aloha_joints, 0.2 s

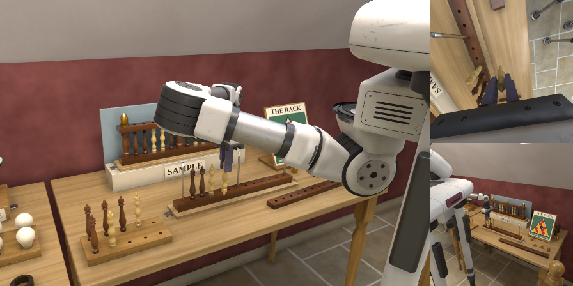R joints -42 106 93 118 77 80 38, 648 -127 173, 0 0 -100, -92 39 0, 16. Torso joints 633. Base. Camera 81 684 635, 56 -74 -36, -79 -61 3
[-0.739, 1.849, 1.618, 2.066, 1.347, 1.400, 0.670, 0.15, 0.633, 0.000, 0.000, 0.000]

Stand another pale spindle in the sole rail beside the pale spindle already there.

[-0.589, 1.829, 1.650, 1.894, 1.352, 1.412, 0.693, 0.00, 0.633, 0.000, 0.000, 0.000]
